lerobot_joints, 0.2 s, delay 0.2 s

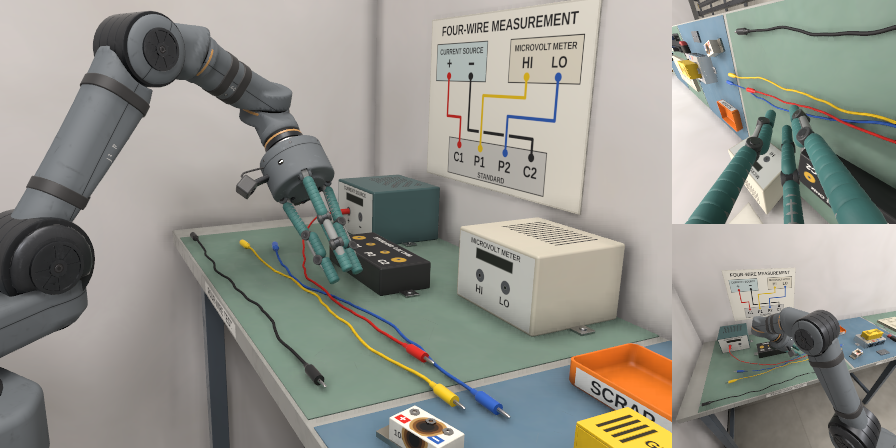R joints -9 16 28 90 -70 94 -33, 529 -207 65, -24 -63 -74, -30 77 -57, 26. Torso joints 555. Base. Camera -175 -633 333, 82 51 -24, 53 -85 0
{"j1.pos": -9.5, "j2.pos": 16.2, "j3.pos": 27.6, "j4.pos": 90.1, "j5.pos": -70.4, "j6.pos": 94.0, "j7.pos": -32.8, "grip.pos": 21, "t1.pos": 555.3, "forward.pos": 0.0, "left.pos": 0.0, "turn_left.pos": 0.0}

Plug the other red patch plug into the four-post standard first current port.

{"j1.pos": -5.4, "j2.pos": 15.9, "j3.pos": 32.1, "j4.pos": 93.6, "j5.pos": -75.4, "j6.pos": 92.3, "j7.pos": -47.8, "grip.pos": 21, "t1.pos": 555.3, "forward.pos": 0.0, "left.pos": 0.0, "turn_left.pos": 0.0}
